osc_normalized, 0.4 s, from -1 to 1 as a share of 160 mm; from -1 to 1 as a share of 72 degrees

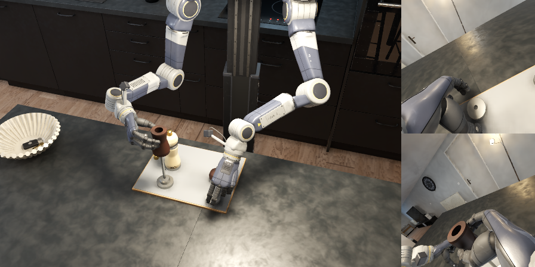R 526 -214 1145, 8 96 -28, 100 -8 1, 40, tips 16 19 124, 24 75 125, 6 75 125, -10 43 55, -22 42 51. L 577 -18 969, -3 -21 -98, -99 14 0, 72, tips 15 -3 124, 24 -90 126, 6 -90 125, -10 -40 66, -21 -39 60. Base. Camera 1462 131 2014, -74 -16 -66, -18 98 -3

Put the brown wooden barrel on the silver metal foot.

[0.000, -0.007, -0.408, 0.000, 0.000, 0.000, 0.47, 0.000, 0.000, 0.000, 0.000, 0.000, 0.000, 0.000, 0.000, 0.000, 0.000, 0.000, 0.000, 0.000, 0.000, 0.000, 0.000, 0.000, 0.000, 0.000, 0.000, 0.000, -0.50, 0.000, 0.000, 0.000, 0.000, 0.000, 0.000, 0.000, 0.000, 0.000, 0.000, 0.000, 0.000, 0.000, 0.000, 0.000, 0.000, 0.000, 0.000]
